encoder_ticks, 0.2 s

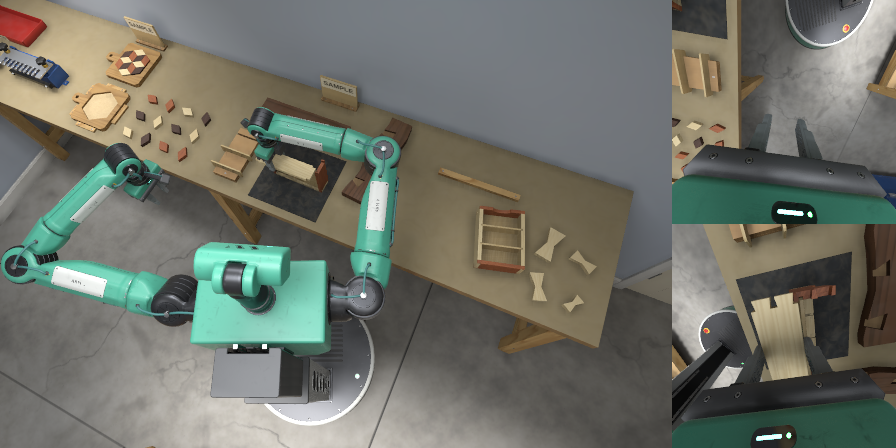R joints 97 12 -88 86 -84 94 11, 582 41 1002, 0 0 -100, 90 -44 0, 56. L joints 134 76 -109 124 -68 104 -67, 410 376 1102, 1 0 -100, -90 44 -1, 36. Torso joints 579. Base. Camera -155 -253 2204, 38 7 -92, 0 -100 -7
3147,2180,1047,3028,1094,3117,2172,56,3577,2912,807,3462,1275,3227,1289,36,579,0,0,2048

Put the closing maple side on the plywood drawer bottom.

3144,2188,1044,2986,1087,3119,2115,46,3577,2912,807,3462,1275,3227,1289,36,579,0,0,2048
